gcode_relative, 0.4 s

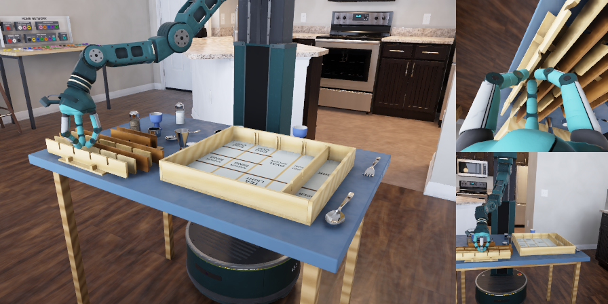R 632 -140 69, 0 0 -100, -100 -8 0, 12, tips 0 -14 151, 12 7 150, -12 7 151. Base. Camera 1150 767 415, -75 -56 -36, -60 80 1

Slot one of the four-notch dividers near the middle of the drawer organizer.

G91 G1 X0.0 Y0.2 Z-17.0 A0.0 B0.0 C-0.2 S16.0
M100 (thumb) 0.0 -2.0 1.3
M100 (index) 2.4 1.2 1.5
M100 (middle) -1.9 1.0 1.4
